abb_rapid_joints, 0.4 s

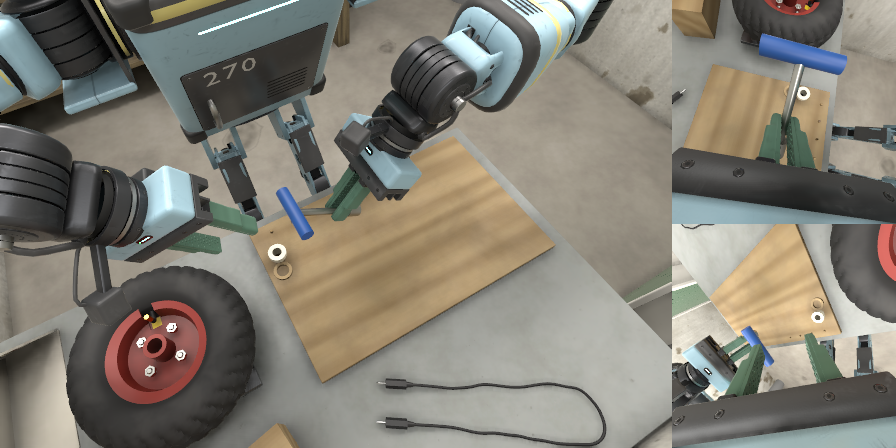R joints 128 61 -86 120 118 -70 76, 426 -165 228, 3 55 -84, -28 -80 -53, 50. L joints 112 33 -82 116 95 -59 -8, 420 -17 159, 0 -60 -80, -100 0 0, 9. Torso joints 420. Base. Camera 675 -144 620, -44 21 -87, 48 87 -3
T_ROB_R: MoveAbsJ [127.6,60.6,-86.3,119.6,117.7,-69.7,75.8], vmax, fine, tool0;
T_ROB_R: g_MoveTo 50.0;
T_ROB_L: MoveAbsJ [112.0,32.9,-82.4,116.5,94.7,-59.5,-7.5], vmax, fine, tool0;
T_ROB_L: g_MoveTo 8.9;
Set_torso [420.0];
Set_base [0.0,0.0,0.0];

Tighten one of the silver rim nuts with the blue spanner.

T_ROB_R: MoveAbsJ [120.6,58.2,-81.2,120.1,122.6,-57.1,58.3], vmax, fine, tool0;
T_ROB_L: MoveAbsJ [110.2,34.7,-80.2,116.3,96.5,-56.1,-10.4], vmax, fine, tool0;
T_ROB_L: g_MoveTo 0.0;
